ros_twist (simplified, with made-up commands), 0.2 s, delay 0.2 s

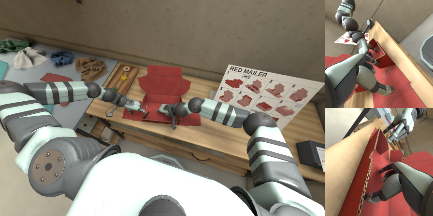R 414 100 793, 12 -2 -99, 22 98 0, 47, tips 12 -1 104, 13 80 105, 5 37 63, -8 34 55. L 360 247 831, 6 -13 -99, -23 96 -14, 48, tips 12 2 104, 12 -80 104, 5 -37 63, -8 -34 55. Base. Head 17 62. Camera 112 20 1461, 45 14 -88, 30 -95 0

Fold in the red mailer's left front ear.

right_twist: {linear: {x: 0.000, y: 0.000, z: 0.000}, angular: {x: 0.00, y: 0.00, z: 0.00}}
right_gripper: {position: 0.032}
right_thumb: {thumb_x: 0.000, thumb_y: 0.000, thumb_z: 0.000}
right_index: {index_x: 0.000, index_y: 0.000, index_z: 0.000}
right_middle: {middle_x: 0.000, middle_y: 0.000, middle_z: 0.000}
right_ring: {ring_x: 0.000, ring_y: 0.000, ring_z: 0.000}
left_twist: {linear: {x: -0.025, y: -0.035, z: -0.010}, angular: {x: 0.00, y: 0.00, z: 0.00}}
left_gripper: {position: 0.049}
left_thumb: {thumb_x: 0.000, thumb_y: 0.000, thumb_z: 0.000}
left_index: {index_x: 0.000, index_y: 0.000, index_z: 0.000}
left_middle: {middle_x: 0.000, middle_y: 0.000, middle_z: 0.000}
left_ring: {ring_x: 0.000, ring_y: 0.000, ring_z: 0.000}
cmd_vel: {linear: {x: 0.000, y: 0.000}, angular: {z: 0.00}}
head: {pan: 0.00, tilt: 0.00}
